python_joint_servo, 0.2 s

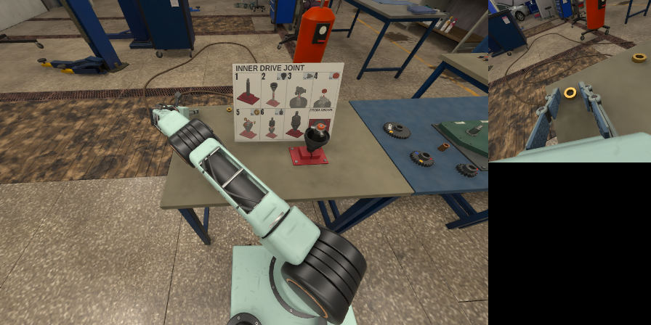R joints -46 76 -13 40 -57 42 -86, 775 416 22, 84 -16 -52, -18 -98 0, 45. Torso joints 260. Base. Head 0 53. Camera -6 135 589, 61 0 -79, 0 -100 0
arm.servo_j([-0.809, 1.334, -0.223, 0.697, -0.989, 0.737, -1.498])
arm.gripper.move(0.045)
torso.move(0.260)
base.move(0.000, 0.000, 0.000)
head.move(0.000, 0.918)

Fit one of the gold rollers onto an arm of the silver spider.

arm.servo_j([-0.805, 1.347, -0.218, 0.683, -0.986, 0.741, -1.507])
